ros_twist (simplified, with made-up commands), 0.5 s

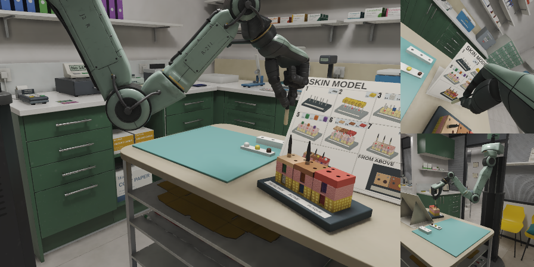R 513 -325 222, 0 -22 -98, 94 -33 8, 0, tips 20 45 148, 22 67 150, 8 54 76, -13 51 67. Base. Camera -218 -681 347, 71 65 -27, 67 -74 1

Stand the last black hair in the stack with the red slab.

twist: {linear: {x: -0.129, y: -0.187, z: 0.018}, angular: {x: 0.00, y: -0.01, z: 0.01}}
gripper: {position: 0.000}
thumb: {thumb_x: 0.000, thumb_y: 0.000, thumb_z: 0.000}
index: {index_x: 0.000, index_y: 0.000, index_z: 0.000}
middle: {middle_x: 0.000, middle_y: 0.000, middle_z: 0.000}
ring: {ring_x: 0.000, ring_y: 0.000, ring_z: 0.000}
cmd_vel: {linear: {x: 0.000, y: 0.000}, angular: {z: 0.000}}
